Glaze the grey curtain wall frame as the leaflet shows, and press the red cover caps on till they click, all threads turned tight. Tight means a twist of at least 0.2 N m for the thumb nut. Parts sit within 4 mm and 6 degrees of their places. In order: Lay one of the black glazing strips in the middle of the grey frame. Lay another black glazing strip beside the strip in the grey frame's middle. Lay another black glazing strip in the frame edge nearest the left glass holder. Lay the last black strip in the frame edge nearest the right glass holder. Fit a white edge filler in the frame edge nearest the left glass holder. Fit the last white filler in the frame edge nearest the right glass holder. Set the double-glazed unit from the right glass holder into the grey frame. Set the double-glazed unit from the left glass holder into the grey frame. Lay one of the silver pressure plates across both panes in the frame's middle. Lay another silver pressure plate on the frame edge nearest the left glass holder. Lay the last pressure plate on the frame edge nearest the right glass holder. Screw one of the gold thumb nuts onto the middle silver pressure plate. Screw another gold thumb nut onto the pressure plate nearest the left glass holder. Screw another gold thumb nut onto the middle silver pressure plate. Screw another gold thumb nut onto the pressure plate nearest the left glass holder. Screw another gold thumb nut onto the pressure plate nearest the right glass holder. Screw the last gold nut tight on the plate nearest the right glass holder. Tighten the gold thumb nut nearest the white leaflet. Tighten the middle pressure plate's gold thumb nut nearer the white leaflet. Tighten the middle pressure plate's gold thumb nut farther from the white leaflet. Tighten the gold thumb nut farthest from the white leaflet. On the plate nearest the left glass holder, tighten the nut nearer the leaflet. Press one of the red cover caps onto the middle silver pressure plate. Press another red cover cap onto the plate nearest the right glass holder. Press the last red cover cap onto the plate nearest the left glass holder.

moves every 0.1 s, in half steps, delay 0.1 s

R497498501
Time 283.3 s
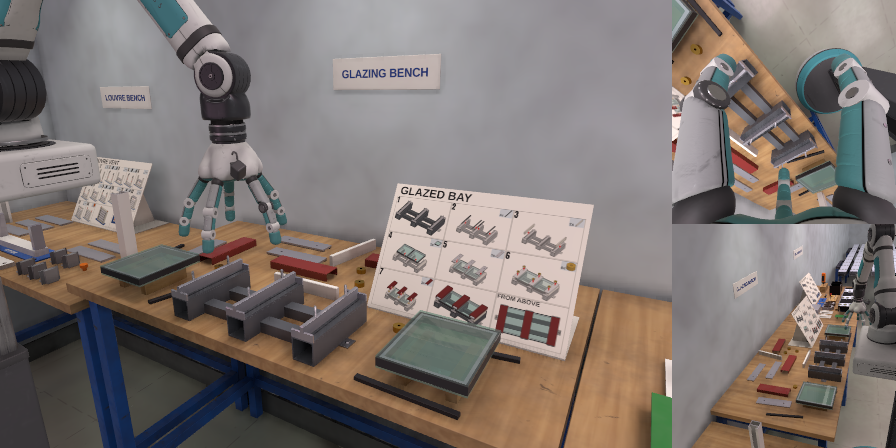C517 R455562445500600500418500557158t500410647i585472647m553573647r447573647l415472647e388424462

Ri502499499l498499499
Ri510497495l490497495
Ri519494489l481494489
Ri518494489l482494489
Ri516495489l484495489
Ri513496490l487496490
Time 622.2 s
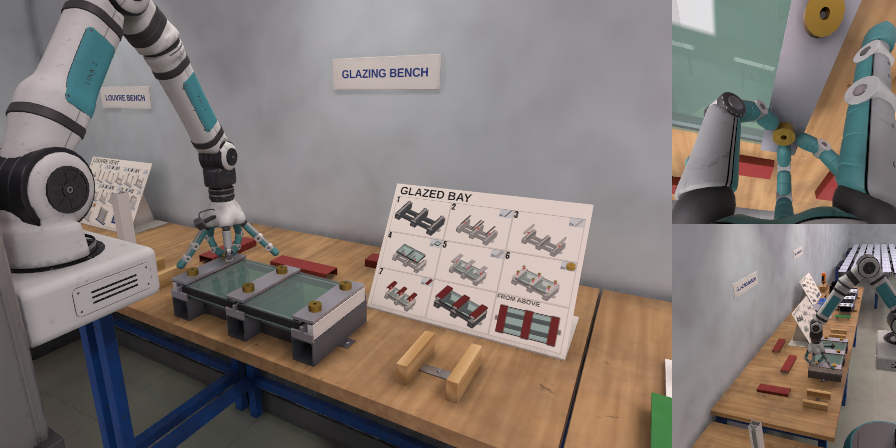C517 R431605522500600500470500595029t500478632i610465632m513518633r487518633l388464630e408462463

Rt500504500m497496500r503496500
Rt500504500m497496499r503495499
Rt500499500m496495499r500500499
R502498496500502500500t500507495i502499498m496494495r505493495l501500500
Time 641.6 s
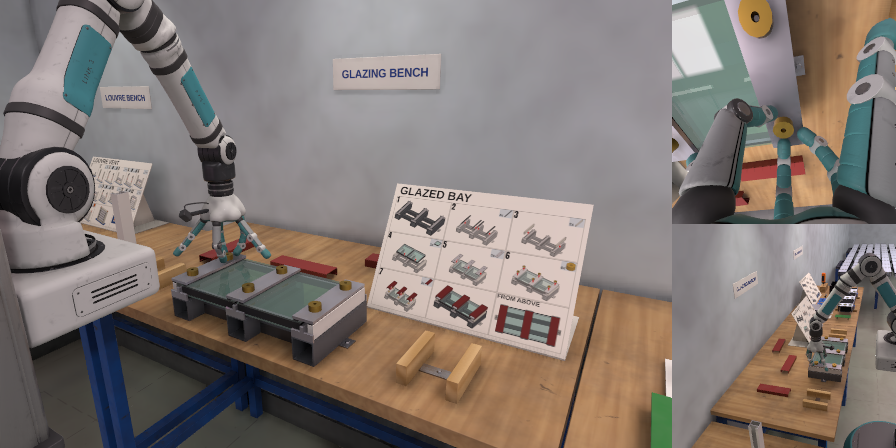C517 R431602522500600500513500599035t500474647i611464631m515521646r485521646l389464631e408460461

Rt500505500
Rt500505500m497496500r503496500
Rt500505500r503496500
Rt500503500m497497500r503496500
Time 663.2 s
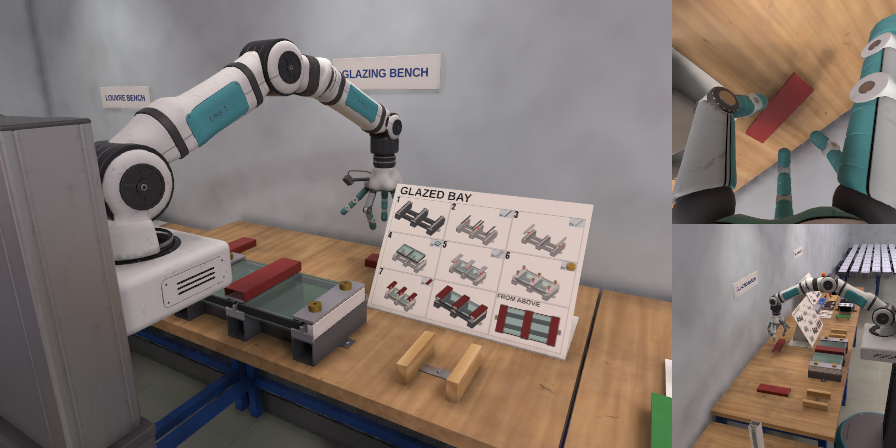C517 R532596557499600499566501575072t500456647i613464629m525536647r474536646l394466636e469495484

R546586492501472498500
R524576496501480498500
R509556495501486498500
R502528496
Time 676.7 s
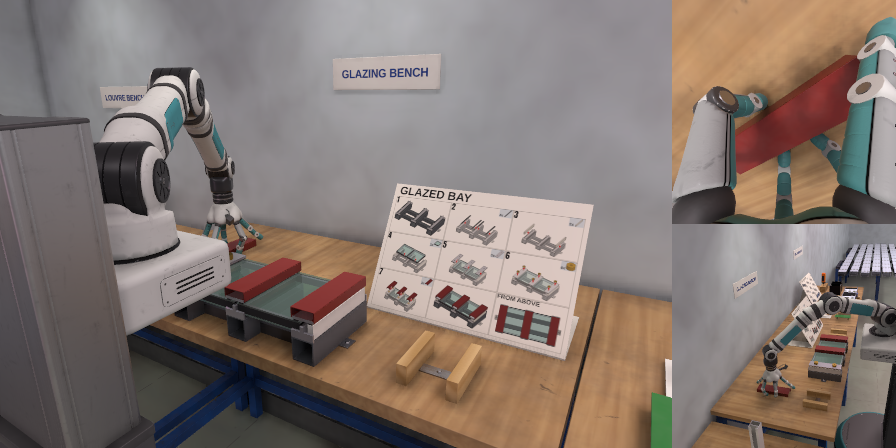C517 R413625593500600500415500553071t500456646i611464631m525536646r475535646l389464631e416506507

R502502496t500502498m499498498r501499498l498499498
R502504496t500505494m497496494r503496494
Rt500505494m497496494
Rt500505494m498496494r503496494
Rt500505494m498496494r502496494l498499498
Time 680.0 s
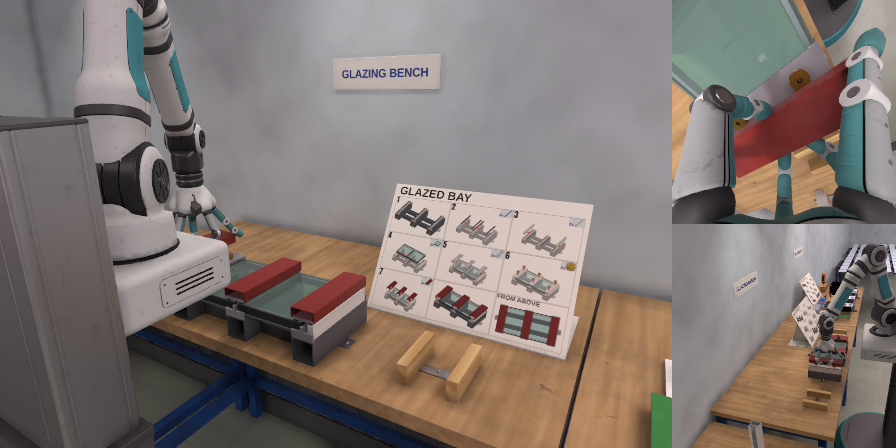C517 R416594512500600500416500554055t500464639i605465636m520530638r480529638l394465635e418451449

hold
hold
R520506496498500499500t500518490i495502504m495485493r507486494
R536514495499498497500t500519489m494484493r507485493
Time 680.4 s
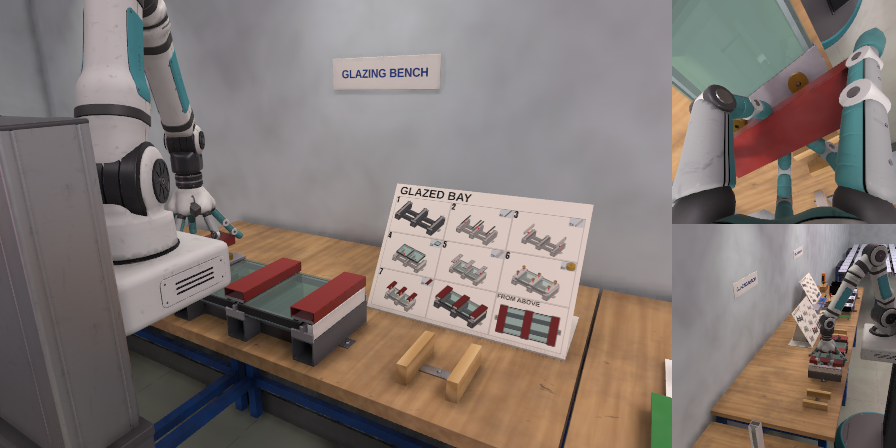C517 R416594511500600500416500554055t500464639i605465636m520530638r480529638l394465635e418451449

R536526495499498497500t500519488m494483492
R525534494497498496500
R513528497
R505518498501500498500
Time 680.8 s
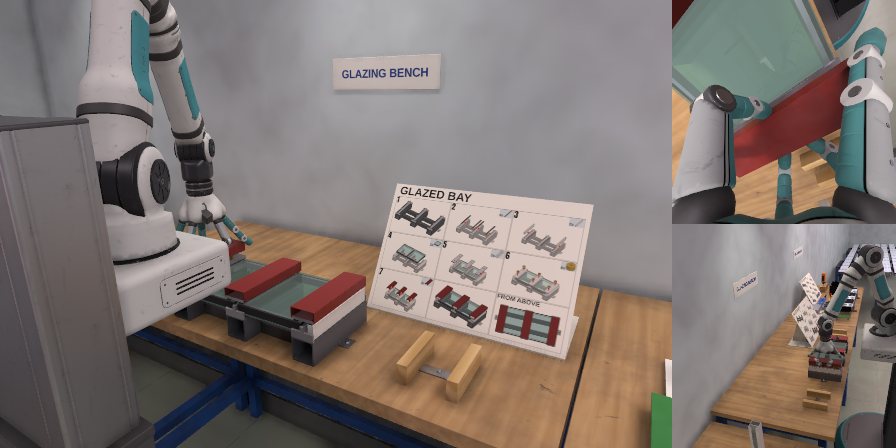C517 R422600511502600498415502553055t500465639i605465636m520530638r480529638l394465635e420453455

R502514496
R502512496
R500512500
R501516498
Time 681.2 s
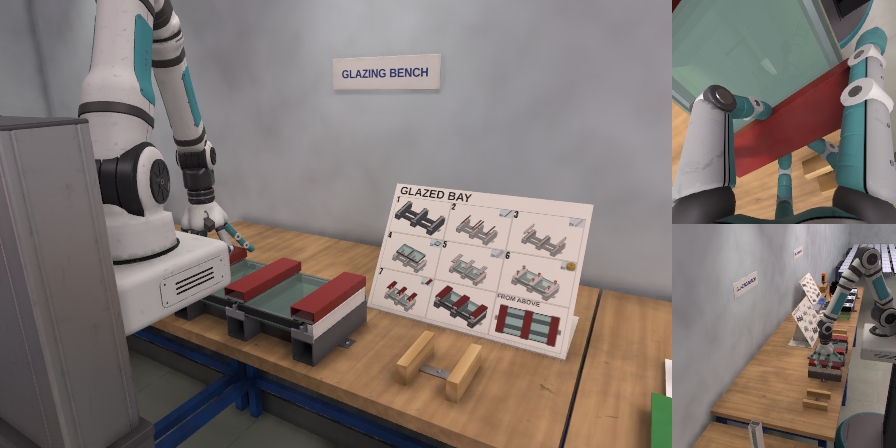C517 R423603511502600498415503553055t500465639i606465635m521530638r480529638l394465635e420454458

R501522498
R501526498t500518490m490485492r509486492
R501526498
hold
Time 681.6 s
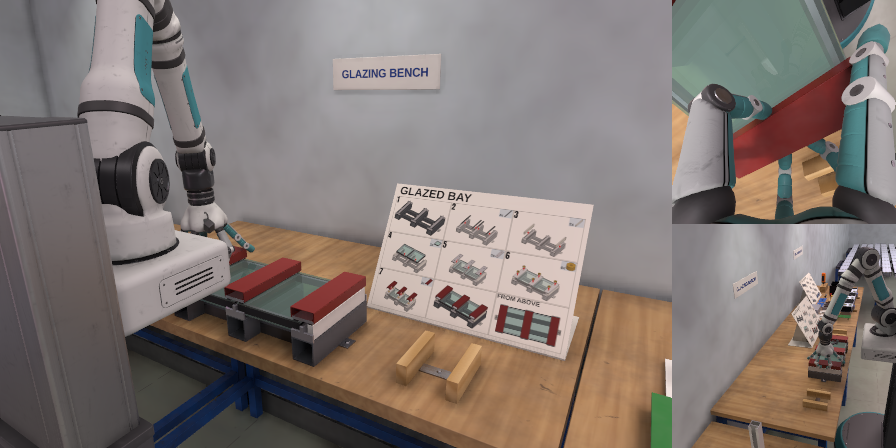C517 R423604511503600498415503553054t500465638i607464634m520529637r481529637l393465635e420455459

R501516498
R501506498
R501500498
R501496498
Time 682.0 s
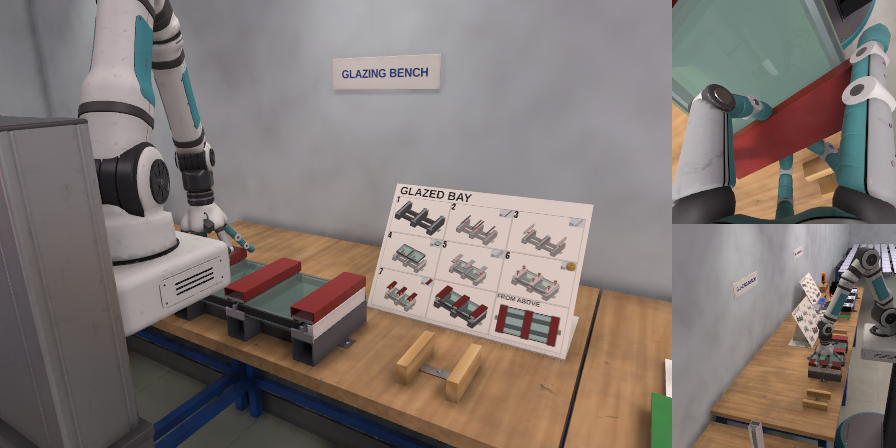C517 R423604511504600498415504553054t500465637i607464634m518530637r482530637l393465635e420455459

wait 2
R501500498t500513493i498502502m495488494r505489494l503501502
Rt500505498i499501501m498496498r502496498l501500501
Rt500499500i500499500m500500501r500500501l499500500
Rt500499501i499500500m500501501r499501501
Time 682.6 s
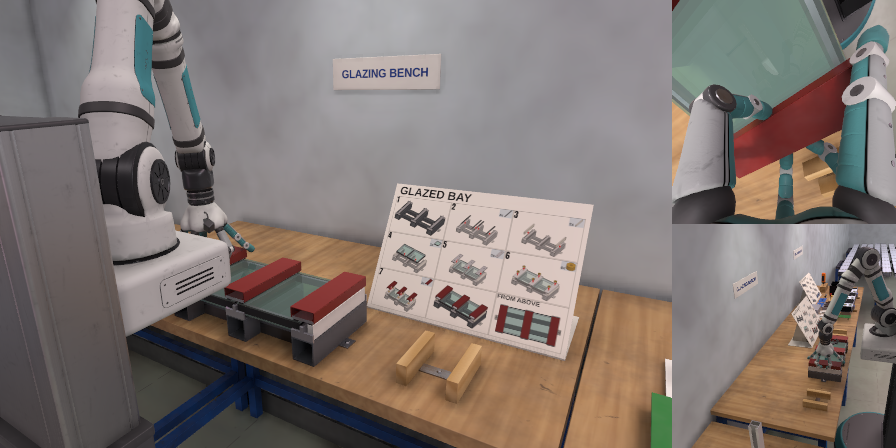C517 R423604511503600498415504553054t500465638i607465635m518530638r482530638l394465635e420454458

R501498498t500500501m501501502r499501502l501500500
R501492498t500500501i499501501m501501502r499501502
R501474498t500497504i504499497m502502504r498502504l501500500
R501450498t500493508i503500498m505504507r495505507l498500499
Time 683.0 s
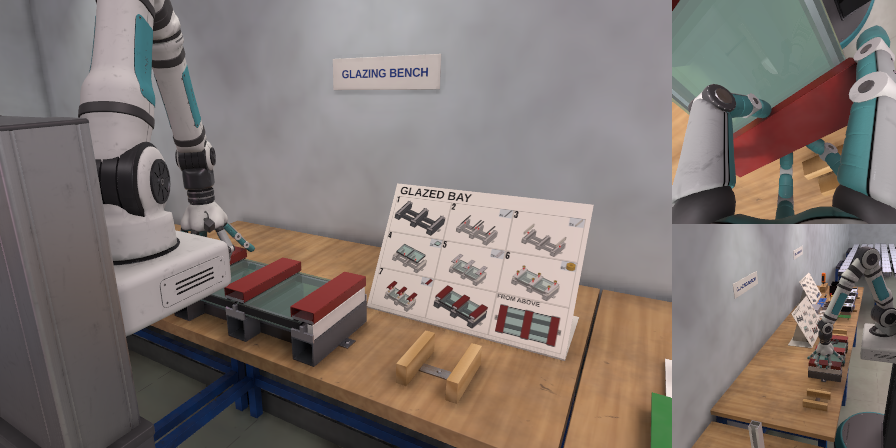C517 R423603511503600499415503553058t500463640i606464635m519532640r481532640l395466636e420454458

R501420498t500489507i504499497m507507506r493507506l492498494
R501398498t500489504i503500497m509508504r491508504l492498493
R504390504t500491500i503499497m507507501r492507501l496498496
R511398514i503500497l495498496
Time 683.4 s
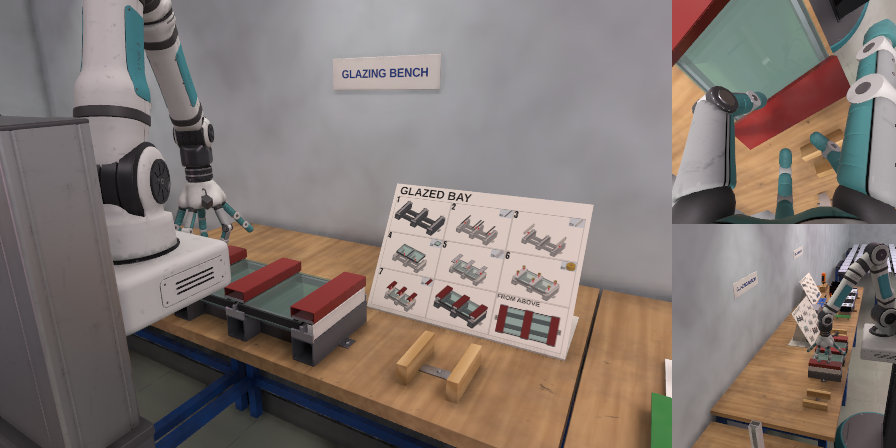C517 R423588511503600499415503553077t500453647i610464632m526538647r475538646l392465634e419450443

R518426527
R523460534m502501500
R518484522
Rl499500499
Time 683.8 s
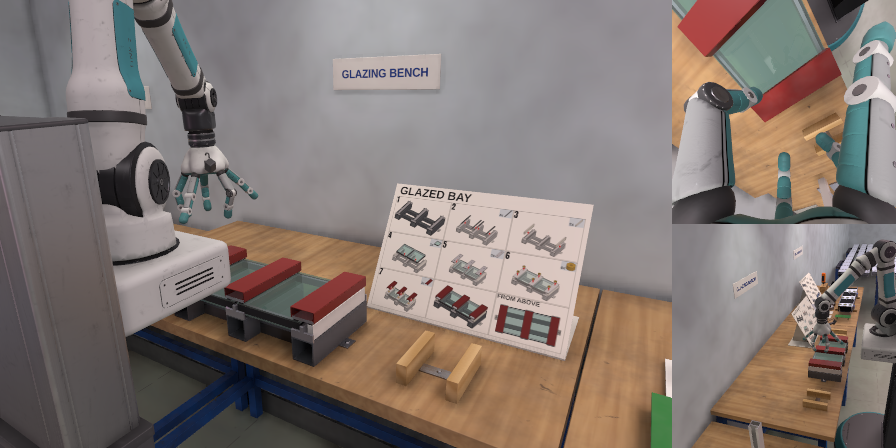C517 R426572516502600499415503553089t500447646i609465633m530543647r469543646l388464630e420448436

R501498498
hold
R501500498
hold
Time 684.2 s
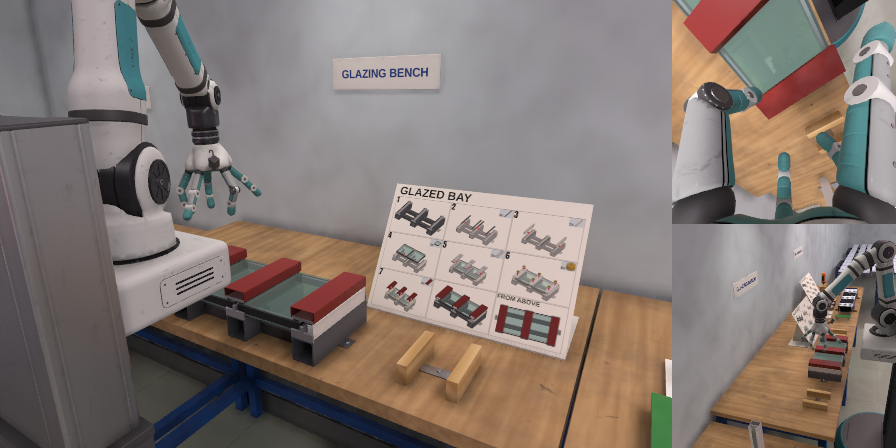C517 R427571517502600498415503553089t500447646i609465633m531543647r469543646l387463629e420448436

hold
R501502498
hold
hold
hold
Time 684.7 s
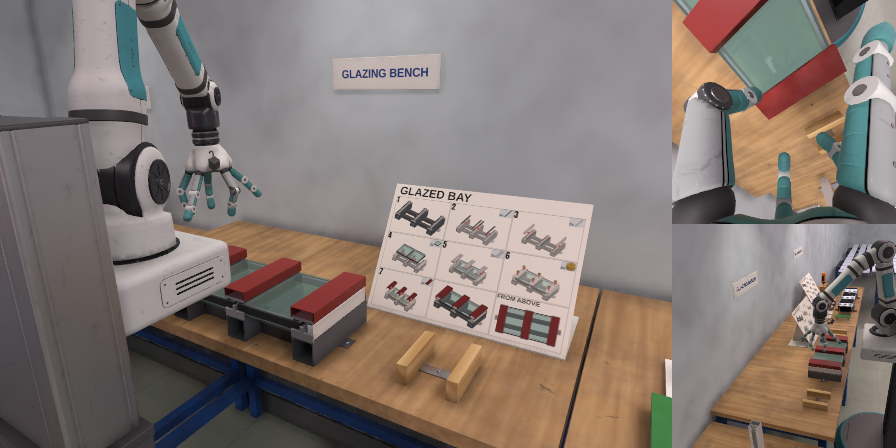C517 R427572517502600498415503553089t500447646i609465633m531543647r469543646l387463629e420448437

hold
hold
hold
hold
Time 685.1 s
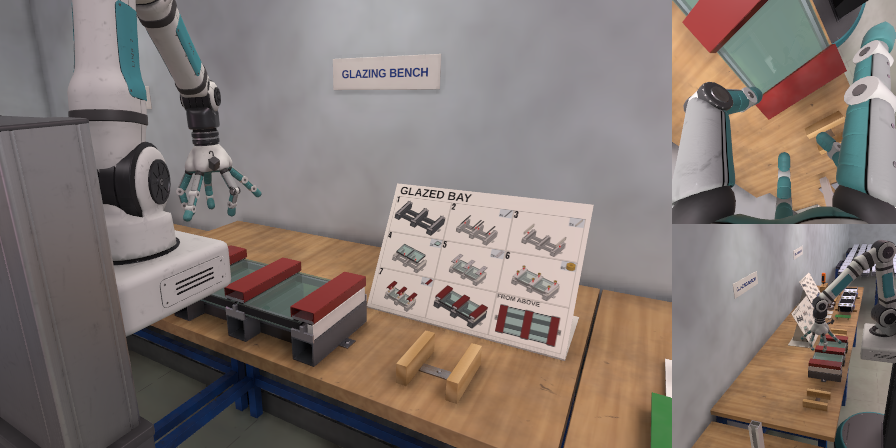C517 R427572517502600498415503553089t500447646i609465633m531543647r469543646l387463629e420448437

hold
hold
hold
hold
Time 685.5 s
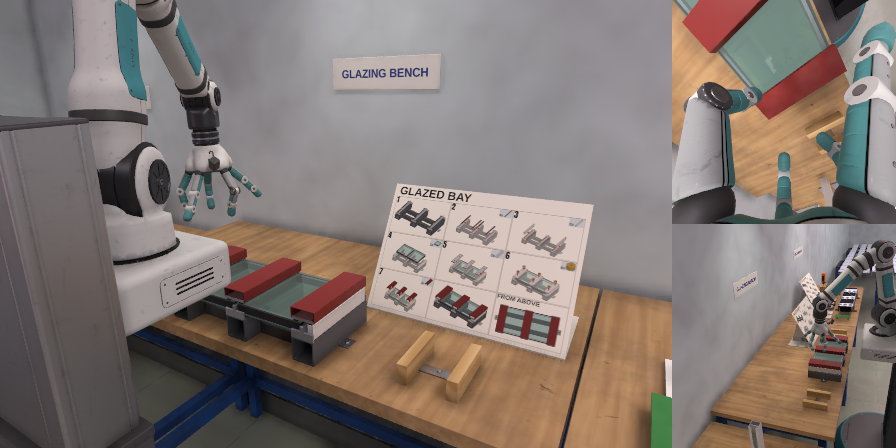C517 R427572517502600498415503553089t500447646i609465633m531543647r469543646l387463629e420448437

done
